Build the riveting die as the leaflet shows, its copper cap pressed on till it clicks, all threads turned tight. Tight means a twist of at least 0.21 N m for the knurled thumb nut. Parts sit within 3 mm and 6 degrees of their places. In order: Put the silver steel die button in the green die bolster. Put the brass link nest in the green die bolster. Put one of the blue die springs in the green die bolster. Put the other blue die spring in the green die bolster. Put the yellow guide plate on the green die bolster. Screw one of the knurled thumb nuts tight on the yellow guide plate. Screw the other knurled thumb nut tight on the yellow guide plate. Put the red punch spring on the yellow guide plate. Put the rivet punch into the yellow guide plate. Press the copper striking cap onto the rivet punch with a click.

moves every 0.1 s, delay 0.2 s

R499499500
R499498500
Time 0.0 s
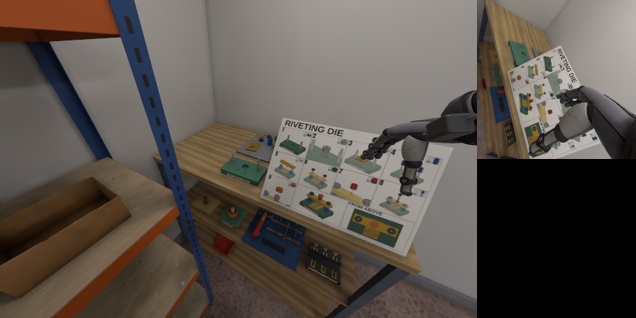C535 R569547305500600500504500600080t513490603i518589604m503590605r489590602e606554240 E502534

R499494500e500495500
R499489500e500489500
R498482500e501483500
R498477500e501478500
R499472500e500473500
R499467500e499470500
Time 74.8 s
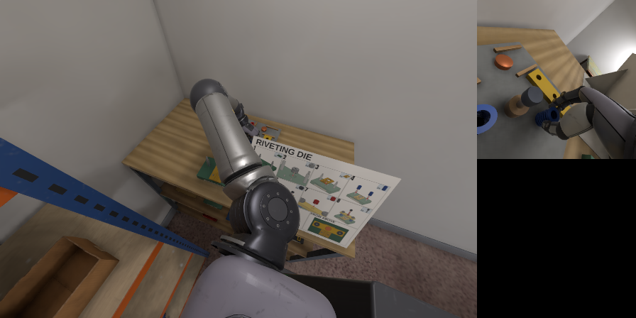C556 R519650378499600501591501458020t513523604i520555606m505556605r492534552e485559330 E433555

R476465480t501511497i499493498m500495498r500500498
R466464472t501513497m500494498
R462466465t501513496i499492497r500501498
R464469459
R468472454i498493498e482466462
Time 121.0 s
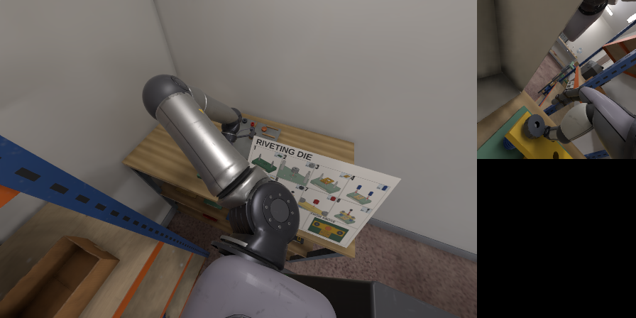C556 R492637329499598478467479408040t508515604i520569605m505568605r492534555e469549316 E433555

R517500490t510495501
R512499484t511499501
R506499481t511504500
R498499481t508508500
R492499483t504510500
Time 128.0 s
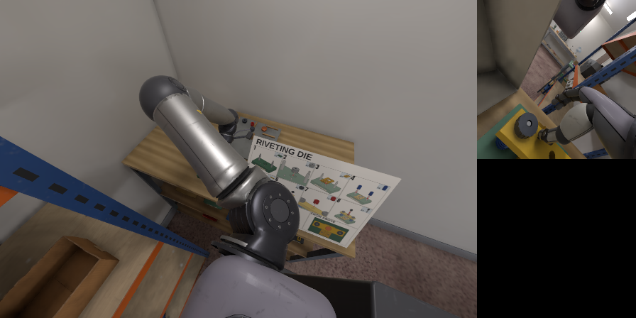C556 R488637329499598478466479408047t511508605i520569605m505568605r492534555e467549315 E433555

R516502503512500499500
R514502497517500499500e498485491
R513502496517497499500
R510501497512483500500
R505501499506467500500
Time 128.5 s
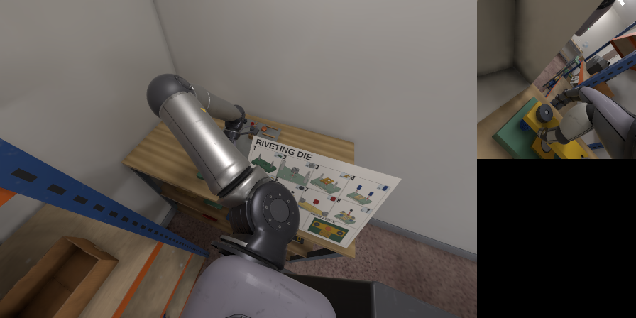C556 R495638334499599490466490407046t512510605i520569605m505568605r492534555e469548316 E433555

R500500499502455500500
R499499499500451500500
R499499499500451500500
R500499499500451500500
R500499499500451499500
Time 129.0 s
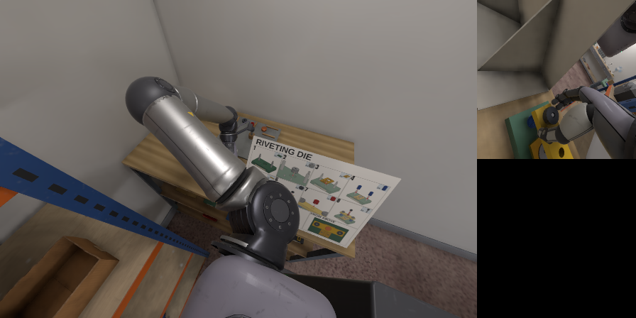C556 R497639334500600500513500401046t513510605i520569605m505568605r492534555e463547308 E433555

R500499499500454499500e479504467
R500499498500468499500
hold
R500500499500495500500
hold
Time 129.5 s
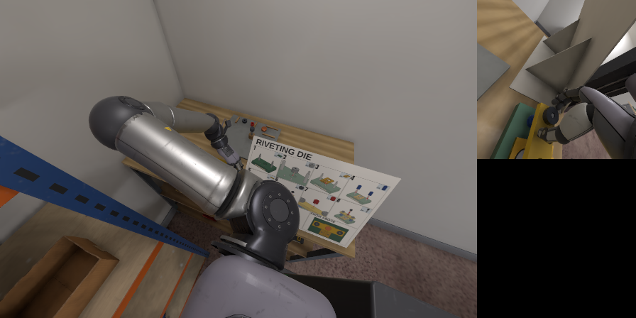C556 R497639334500600500574500433046t513510605i520569605m505568606r492534555e454548296 E433555

hold
Rt500504500i500496500m500495500
Rt500505500i500495500
Rt500505500i500495500m500495500
Rt500504500i500495500m500495500
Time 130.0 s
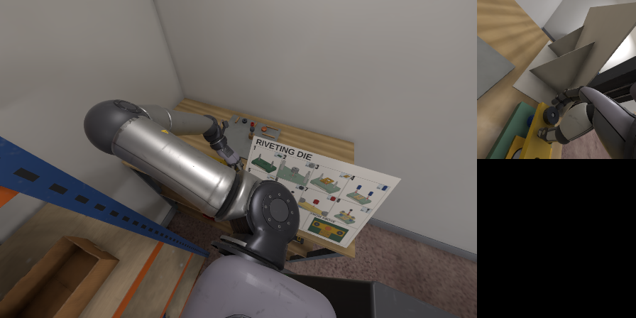C556 R497639334500600500577500437045t513510605i520568605m505567606r492534555e454548295 E433555

Rt500504500i500495500m500495500
Rt500504500i500495500m500494500
R500499499t500504500i500495500m500494500
Rt500505500i500495500m500494500
Rt500505500i500495500m500500499
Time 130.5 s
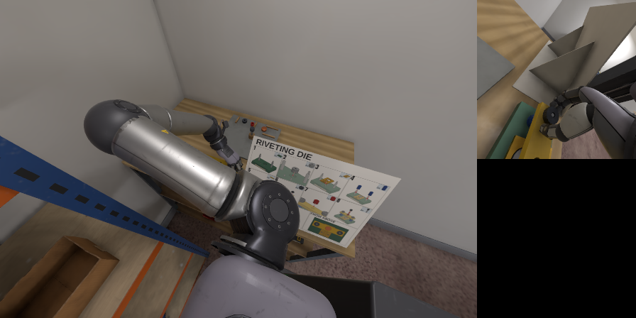C556 R497639334500600500577500436030t513517605i520560605m505559606r492534555e454548295 E433555

Rt500505500i499500500
Rt500506499i499496499m500494498
Rt501517495i498490497m500488496r500500498
R500499499500502500500t502522492i498486496m499485495
R500499499500513500500t502523492m499486495r500500497
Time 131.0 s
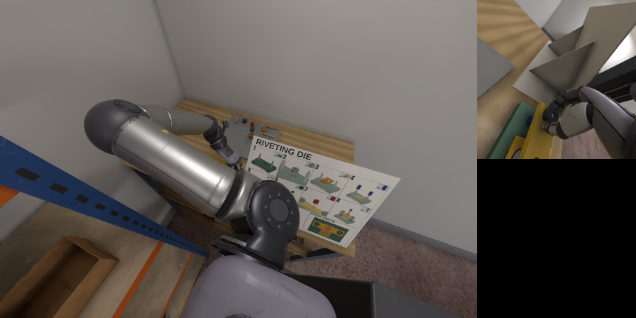C556 R497639334500600500577500436023t513522605i520558606m505558605r492534555e454548295 E433555

R500499500500525500500t503524491i498486496m499486495
R500499499500533500500r500500498
R500499499500535500500r500500498
R500499499501536500500t504525490i498486495m500486494r500500498
R500499499501536500500r500500498
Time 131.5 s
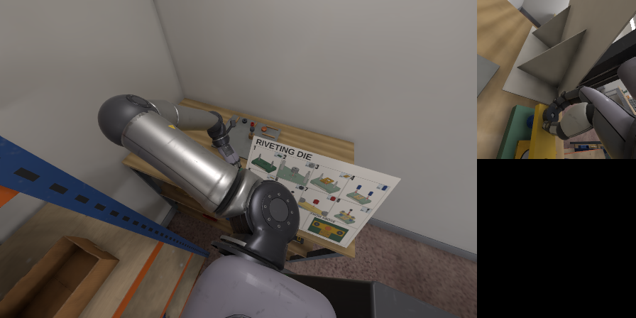C556 R497639334500600500555500416021t512522604i520556605m505556606r492534552e456549299 E433555

R500499499500536500500r500500498
R500499499500536501500r500500498
R499499499500536501500t506528488i498485495m500484493r500501498
R499499499500535500500t507530488i498484495
R499499499500528500500
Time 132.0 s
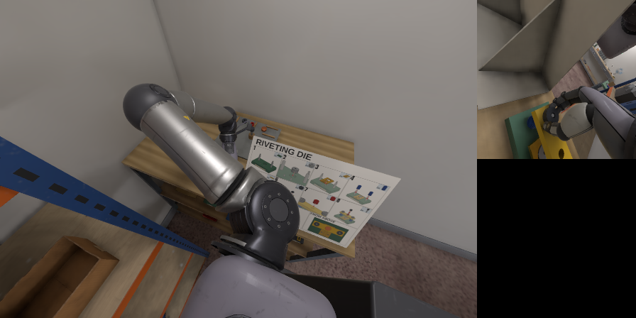C556 R497639334500600500502500400020t510522604i520555605m505556605r492534549e461549308 E433555

R499499500500520500500i497485495r500501499
R499499500501514500500t510530487m498483492
R499499500501512500500
R499499500501512500500t512530487
R499499500500512500500
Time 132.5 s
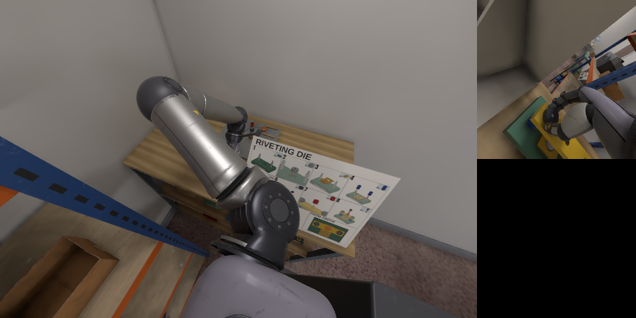C556 R497639334500600500465500406020t508523604i520554605m507556605r492536547e466548314 E433555

R499499500500512500500
R499499500500512500500t513530487
R499499500501512500500
R499499500501513500500t514530487m497482492
R500499500501512500500
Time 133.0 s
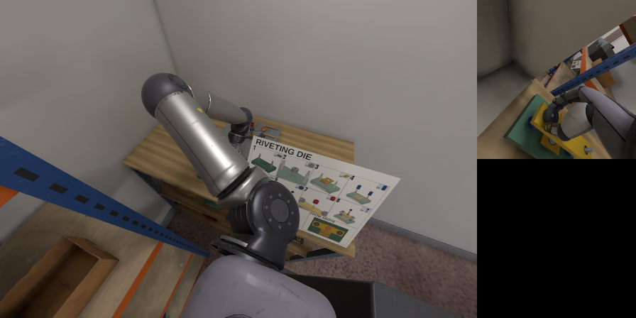C556 R497639334500600499450499413020t508523604i520554605m507556605r492536547e468548315 E433555

R499499499500499500500t515531486
hold
hold
R500499499
hold
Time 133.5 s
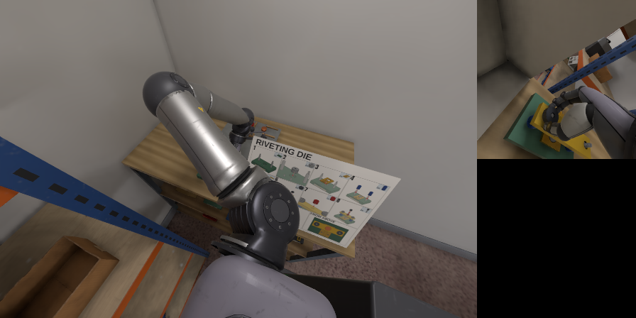C556 R497639334500600499446499416020t509522604i520555605m506555605r492536547e469548315 E433555

Rt512527489i498487495m499486494
Rt506512497i499494498m499494498
Rt500499500i500501500m500501500
Rt500498500i499502500m500502500
Rt501497500i499503500m500503500
Rt501497500i500504500m500504500
Rt502492500i500509500m500508500r500499503
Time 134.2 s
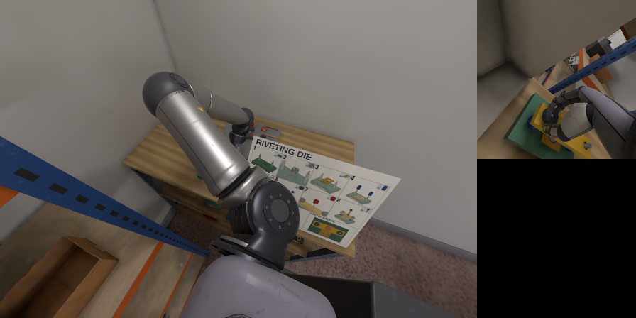C556 R497639334500600500446500416024t509520604i521557605m506557606r492536547e469548315 E433555

Rt502494500i500506500m500506499r500499504
Rt502497500r500500505
Rt502500500m500501500r500499505
Rr500499504
Rr500499503
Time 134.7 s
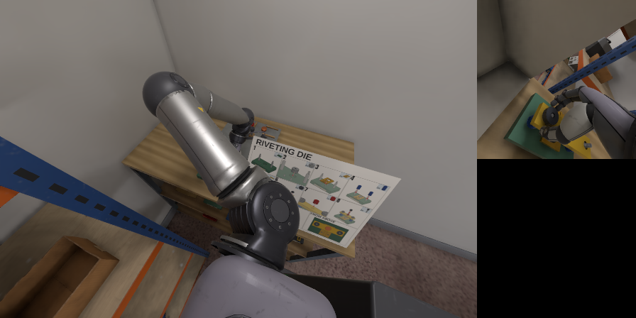C556 R497639334500600500446500416038t511514604i520564605m506564605r492535552e469548315 E433555

hold
hold
R500495499t500499500i500501500m500501500
R500489500500501500500
R500483503500504500500
R501479507500508500500
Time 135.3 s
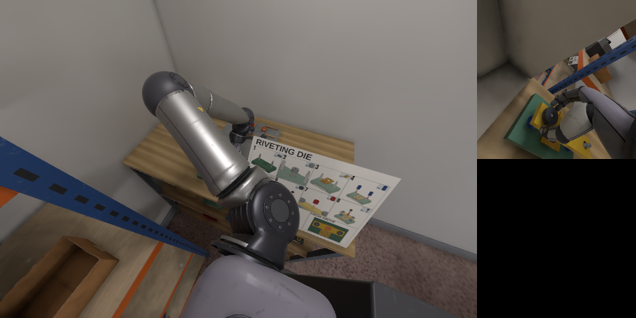C556 R497638334500600500446500416038t512514604i520564605m506565606r492534555e469547315 E433555

R503482513500513500500
R504486519500518500500
R505492524500521500500
R504495525501522500500
R504498525501522500500
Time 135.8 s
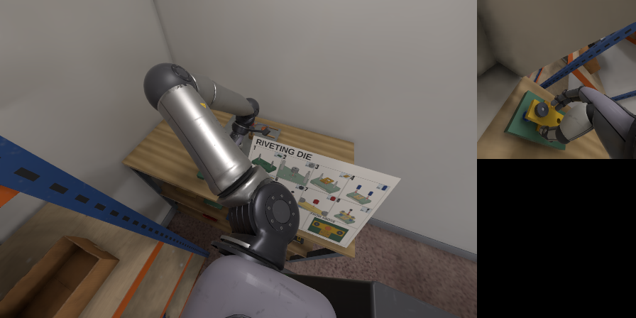C556 R498631339500600499432500427039t512513604i520565605m506565606r492534555e471544315 E433555

R504500525501523500500
R504501525500523500500
R504502525500523500500
R504502525500522500500
R504502525501522500500
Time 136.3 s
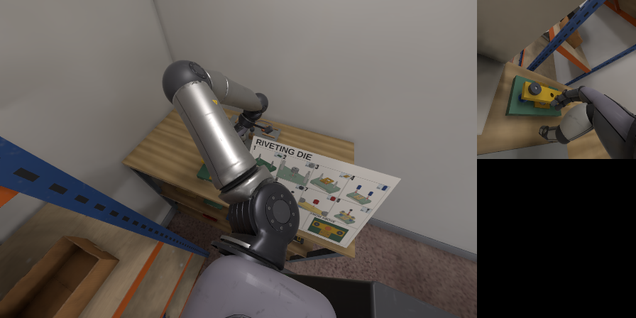C556 R500631352500600499409500458039t512513604i520565605m506565606r492534555e478546321 E433555

R505502525501523500500
R505503525501523500500
R505503525501523500500
R504503526501522500500
R504502525501522500500
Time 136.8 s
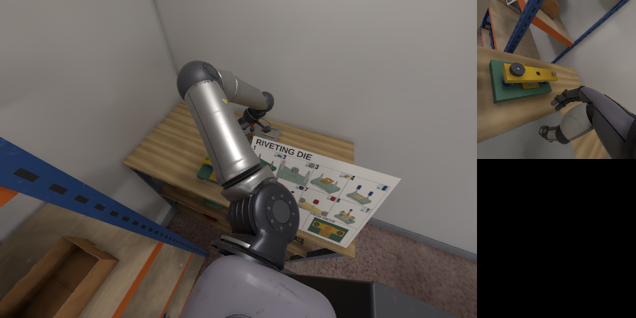C556 R502632363500600500401500489039t512513604i520565605m506565606r492534555e482547325 E433555

R504502525500522500500
R504502525500523500500
R504502525501523500500
R504502525501523500500
R504503525501522500500
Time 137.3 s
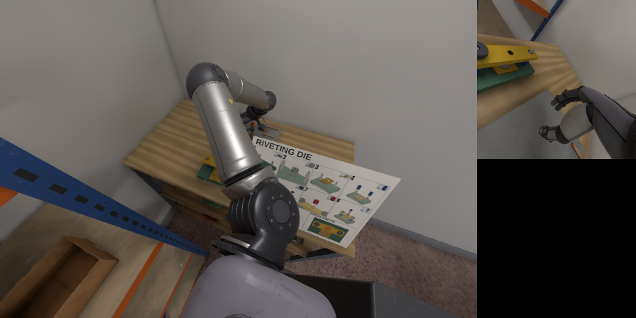C556 R504634375500600499403500524039t512513604i520565605m506565606r492534555e486549327 E433555

R504503525500522500500
R504503525501522500500
R504502525501523500500
R504502525501523500500
R504502525500523500500
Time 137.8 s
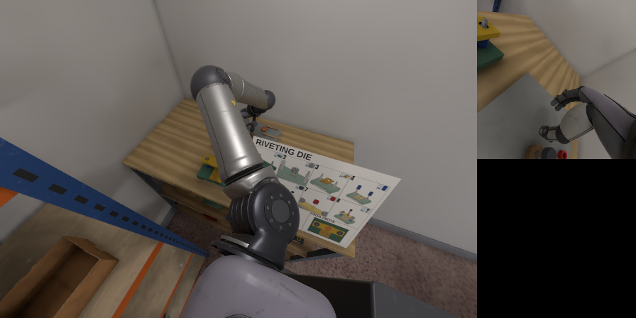C556 R506636387500600500417500556039t512513604i520565605m506565606r492534555e487551328 E433555

R504502525500523500500
R504502525501523500500
R504502525501522500500
R504502525501522500500
R504503525501522500500
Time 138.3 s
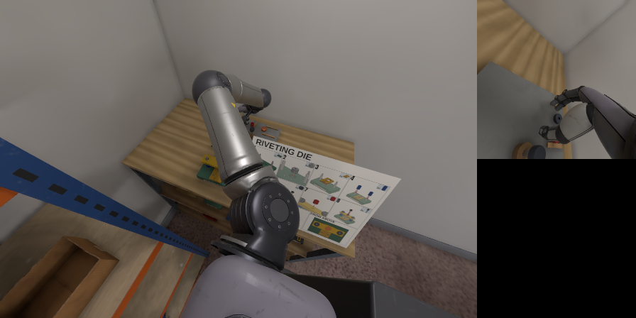C556 R508637398500600500442500581039t512513604i520565605m506565606r492534555e487554329 E433555

R504503525501523500500
R504504525500523500500
R504505525500523500500
R504507525500522499500
R504509525501522499500
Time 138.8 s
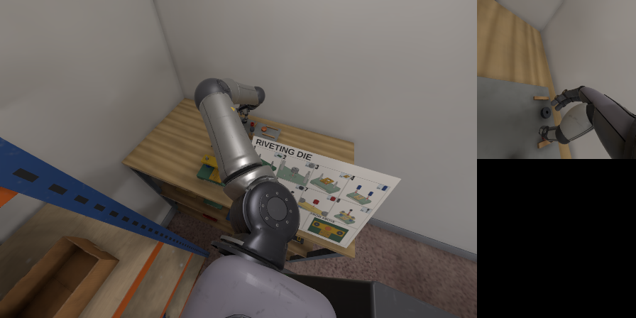C556 R510639411499600500477500597039t512513604i520565605m506565606r492534555e487561331 E433555

R504512523501521500500
R503516518501517500500
R502518513501513500500
R501517507
R501514503
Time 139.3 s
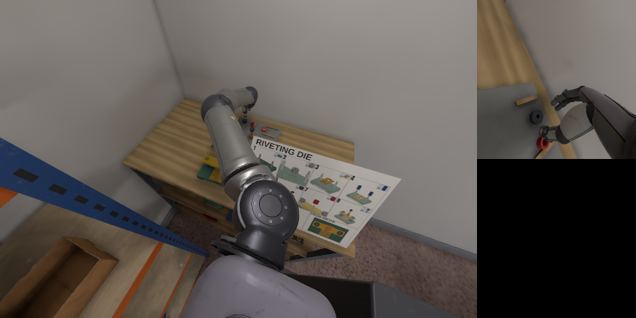C556 R511645421500600500504500600039t512513604i520565605m506565606r492534555e488570333 E433555

R501510500
R500506499
R499503498
hold
hold
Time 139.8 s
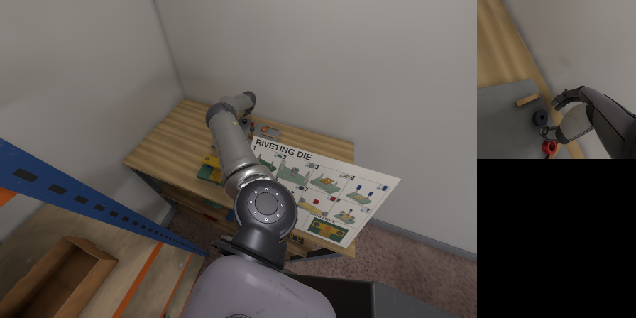C556 R512650422500600500508500600039t512513604i520565605m506565606r492534555e490577333 E433555

hold
R499503499
R498508499
R499512499
R499513499
R500511499
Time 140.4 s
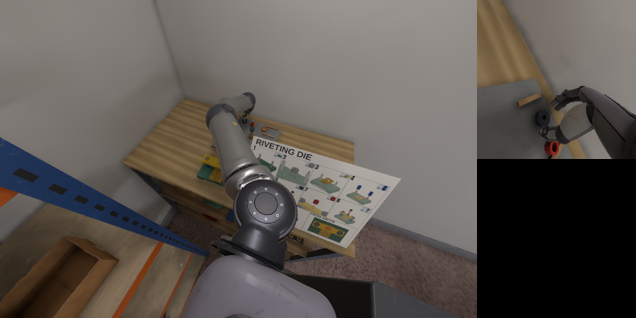C556 R511652422500600500508500600039t512513604i520565605m506565606r492534555e491578333 E433555

R500508499
R500504499
hold
hold
hold
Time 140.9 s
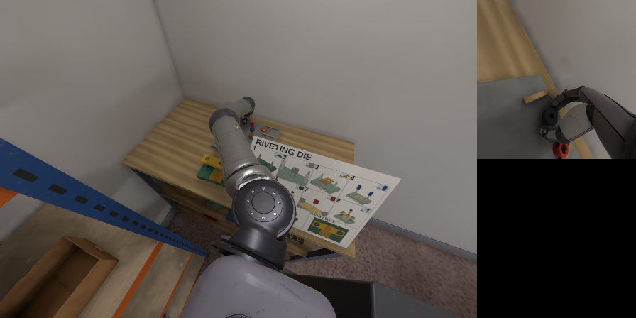C556 R511657422500600500508500600039t512513604i520565605m506565606r492534555e492582333 E433555

Rt501505500i500495500m500494500
hold
Ri500495500
Rt500504500i500495500m500494500
Ri500495500m500494500
Rt500504500i500495500m500494500
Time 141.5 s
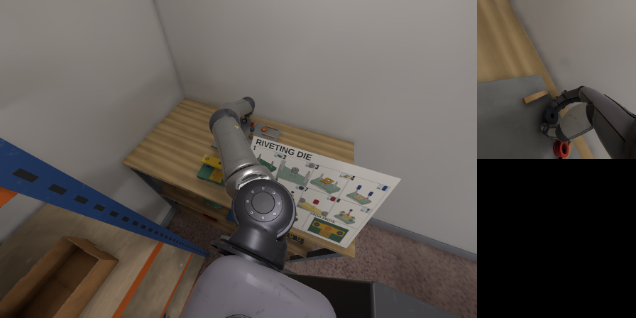C556 R511657422500600500508500600029t513518604i520559605m506559606r492534555e492582333 E433555

Rt500499500i500495500m500499499
Rt500501500i499499500m500498499
Rt501508499i499497499m499495498
Rt501515497i499495498m499493498r500500498
Rt502519495i499493498m499491497
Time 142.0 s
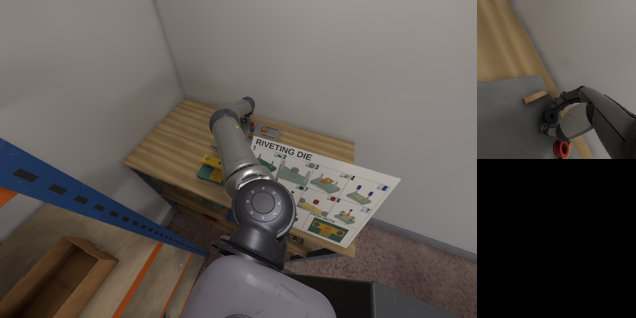C556 R511657422500600500508500600025t512518605i520555606m506556605r492534555e492582333 E433555

Ri499493498m500492497r500500497
R500496498t501518495i499492498m500490497
R500492499t500514496i499493498m500491497r500500498
R499485497t500511497i499494498m500492497r500500498
R498477493500498500500r500500498
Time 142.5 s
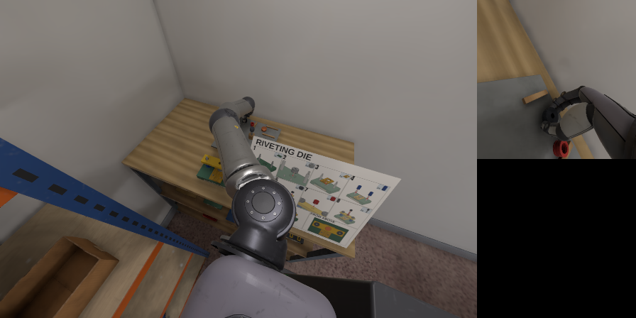C556 R511656422500600500508500600022t513521604i520555605m505555606r492534552e492582333 E433555

R492472484500493500500t500512497m500493497r500500498
R486470473500487500500t500515497r500500498
R480472464500482500500t501517496i499494499m500492497r500501498
R478477459500479500500t501518495i499493498m500491497
R477482457500478500500
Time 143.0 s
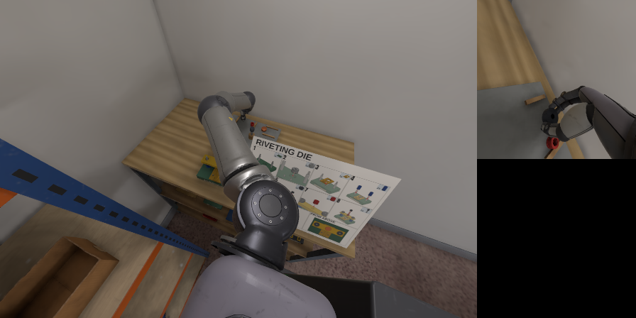C556 R508646416500600501498499600022t512520604i520554605m505555605r492534549e486571332 E433555

R477485457500478500500r500501499
R477486457500478500500m499490496
R476486457500478500500
R477487457499478500500
R477487457499478500500
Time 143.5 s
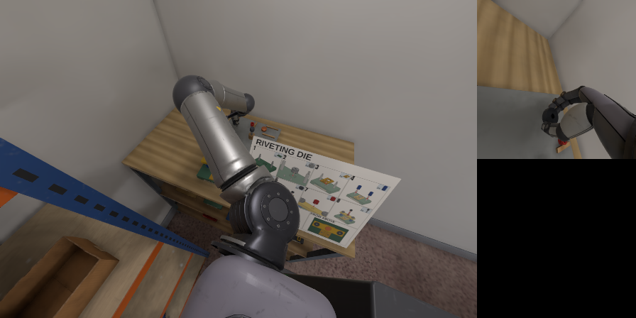C556 R498639398500600501465499594022t512521604i520554605m505555606r492536547e478554325 E433555

R477487457499478500500
R476487457499478500500
R476487457499478500500
R476488457499478500500
R476487457500478500500
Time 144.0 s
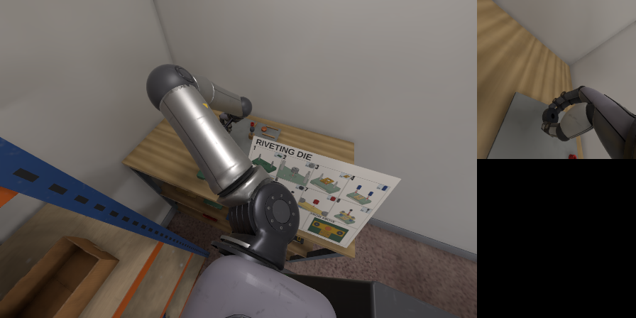C556 R486633378500600501434499575022t512521604i520554605m505555606r492536547e470543314 E433555

R477488457500478500500
R476488457499478500500
R477489457499478500500
R477492458499478500500
R478497460499479500500
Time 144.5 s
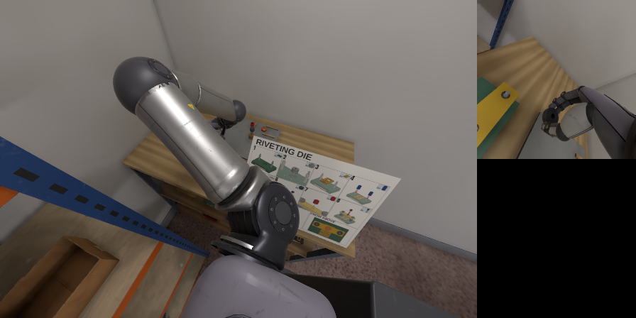C556 R476627359500600501413499549022t512521604i520554605m505555606r492536547e466536303 E433555

R481504466499482500500
R487512475500488500500
R493515485500493500500
R497515493
R499511497
